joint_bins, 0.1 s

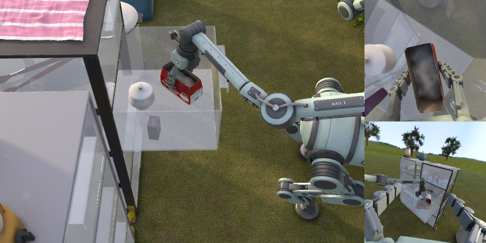R joints 16 37 36 132 -79 79 -11, 457 -240 427, 62 78 -7, 78 -63 -6, 116. L joints 67 8 -59 56 -126 85 8, 728 18 69, 21 -12 -97, -51 -86 0, 68. Torso joints 80. Camera 486 902 1045, 15 -58 -80, -97 -24 -1

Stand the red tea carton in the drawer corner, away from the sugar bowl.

128 128 128 128 128 128 128 255 128 125 127 128 124 129 144 143 128
